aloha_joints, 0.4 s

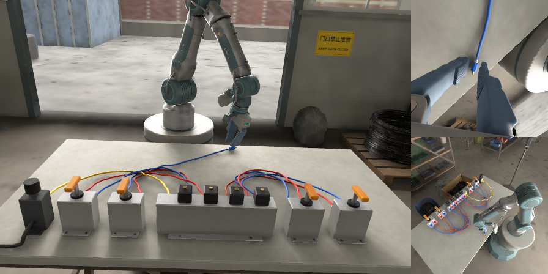R joints -42 14 130 4 52 -80, 262 230 852, -24 -14 -96, -83 -48 28, 22. Torso joints 62. Base. Camera 1413 102 1369, -91 2 -40, 0 100 4
[-0.740, 0.249, 2.264, 0.067, 0.902, -1.401, 0.25, 0.062, 0.000, 0.000, 0.000]

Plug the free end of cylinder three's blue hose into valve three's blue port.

[-0.752, 0.255, 2.262, 0.074, 0.899, -1.411, 0.25, 0.062, 0.000, 0.000, 0.000]
